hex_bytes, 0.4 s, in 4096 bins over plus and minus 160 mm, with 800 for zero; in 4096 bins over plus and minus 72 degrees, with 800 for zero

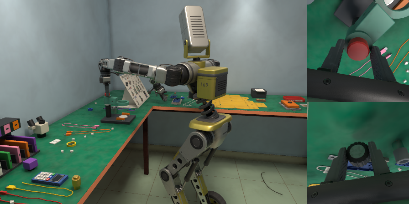R 90 496 1930, 44 87 23, -47 0 88, 36. L -325 348 1533, 0 100 0, 28 0 -96, 45. Base. Camera 540, 0 26 97, 100 1 0

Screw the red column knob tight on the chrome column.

800800800800800800FD08047FD7F98048012A8B76800800800
